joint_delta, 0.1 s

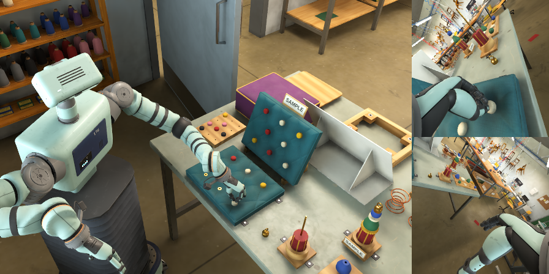R joints 55 120 -35 130 113 -66 61, 404 -355 310, 0 0 -100, 100 0 0, 81, tips 13 -10 103, 18 89 104, 3 90 105. L joints 46 33 -34 94 50 -100 84, 582 176 52, 0 0 -100, -98 -17 0, 0, tips 13 -34 103, 18 -45 104, 4 -47 104. Torso joints 240. Base. Camera 863 -737 1255, -30 67 -68, 92 40 -1

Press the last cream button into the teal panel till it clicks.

R503511495504503510494500 L488523539566551410545526t500516502i500484501m500487501 B500500500
